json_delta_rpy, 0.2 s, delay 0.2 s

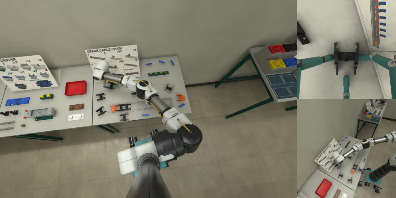R 655 144 23, 0 0 -100, 52 -86 0, 60, tips 0 -39 200, 33 19 199, -28 16 199. Base. Camera 36 -18 1095, 34 -10 -93, -28 -96 0

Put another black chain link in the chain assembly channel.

{"arm": {"position": {"x": -0.1, "y": 0.2, "z": 1.3}, "grip": 0.25, "thumb": {"thumb_x": 0.0, "thumb_y": 5.7, "thumb_z": -1.6}, "index": {"index_x": -7.7, "index_y": -4.5, "index_z": -2.0}, "middle": {"middle_x": 7.3, "middle_y": -4.5, "middle_z": -1.9}}}
